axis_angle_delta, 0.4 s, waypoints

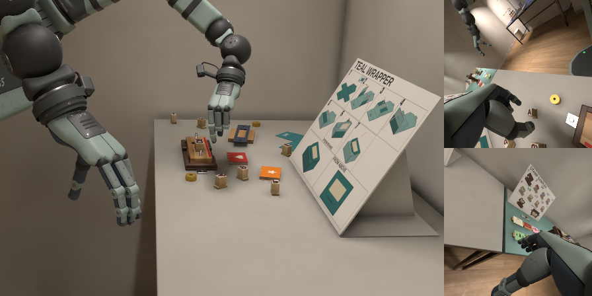R 483 -380 175, 0 0 -100, 94 -34 0, 81, tips 13 -10 103, 18 89 104, 3 90 105, -11 90 102. L 518 173 107, 1 -1 -100, 6 100 -1, 24, tips 12 -14 104, 13 -64 105, 6 -37 62, -9 -34 55. Base. Camera 738 -972 461, -17 93 -31, 98 19 4

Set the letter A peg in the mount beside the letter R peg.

right position: 0.0 0.0 0.0
left position: 1.6 -2.8 -0.5; rotation: 0.00 0.00 -1.00 28.4; gripper: 2.3; thumb: 0.0 -0.1 0.0; index: 0.0 0.0 0.0; middle: 0.0 0.0 0.0; ring: 0.0 0.0 0.0
base: -0.1 0.0 0.0
